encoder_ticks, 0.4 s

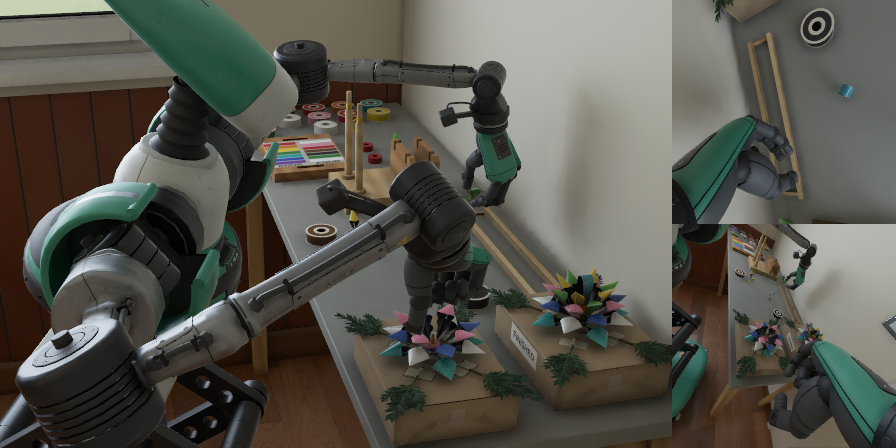R joints 145 79 -106 112 135 -80 -37, 415 -229 254, -8 8 -99, 25 97 6, 13, tips 17 27 106, 17 66 108, 6 44 74, -10 40 66, -22 39 59. L joints 136 75 -122 88 92 -86 -34, 488 499 104, -35 50 -79, -62 51 59, 21, tips 15 -29 125, 24 -65 126, 6 -65 125, -10 -41 66, -21 -39 59. Torso joints 152. Base. Camera 422 -1122 774, -10 90 -42, 99 11 0
3693,2947,841,3326,3589,1140,1631,13,17,27,106,17,66,108,6,44,74,-10,40,66,-22,39,59,3600,2900,665,3044,3093,1075,1657,21,15,-29,125,24,-65,126,6,-65,125,-10,-41,66,-21,-39,59,152,0,0,2048

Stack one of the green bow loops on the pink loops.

3691,2947,840,3326,3588,1141,1630,13,17,28,107,17,66,108,6,44,74,-10,40,66,-21,39,59,3596,2955,658,2897,3152,1127,1089,21,15,-29,125,24,-65,126,7,-65,126,-10,-41,66,-22,-39,59,153,0,0,2048
